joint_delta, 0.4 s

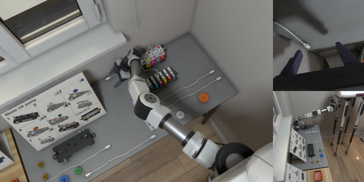R joints -25 92 125 55 -73 -78 62, 917 165 45, 12 64 -76, -98 18 -1, 82. Torso joints 653. Base. Camera 309 246 1245, 37 -12 -92, -49 -87 -8

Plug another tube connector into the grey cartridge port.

R506462502435512534537500 B500500500
